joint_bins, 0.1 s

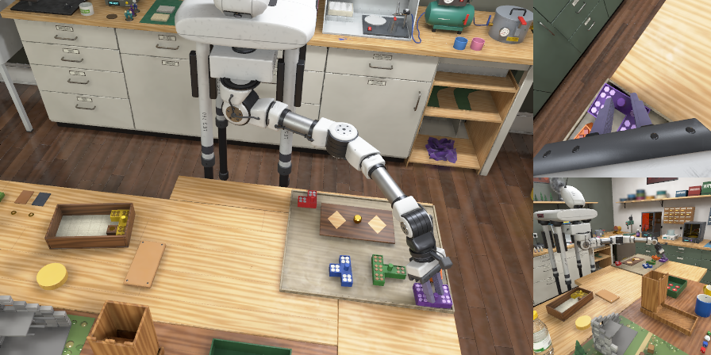R joints -75 89 93 48 101 56 -22, 755 623 48, 38 40 -84, 71 -70 -1, 30. Torso joints 635. Base. Camera 1516 209 1137, -73 -6 -68, -12 99 3

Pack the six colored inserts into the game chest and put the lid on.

128 128 128 129 128 128 128 0 128 128 128 128
